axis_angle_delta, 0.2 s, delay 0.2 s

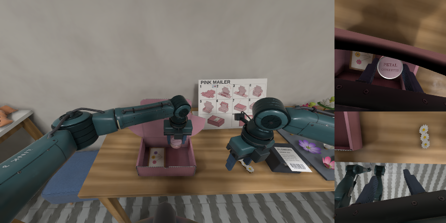R 344 -242 171, 0 0 -100, 26 -97 0, 60. L 493 -48 110, 12 1 -99, -1 -100 -1, 54. Base. Camera 116 -2 559, 80 -1 -60, -2 -100 0

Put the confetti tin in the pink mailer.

right position: 0.0 0.0 0.0
left position: 1.2 -0.6 -8.1; rotation: -0.64 -0.76 -0.09 0.6; gripper: 4.4
base: 0.0 0.0 0.0
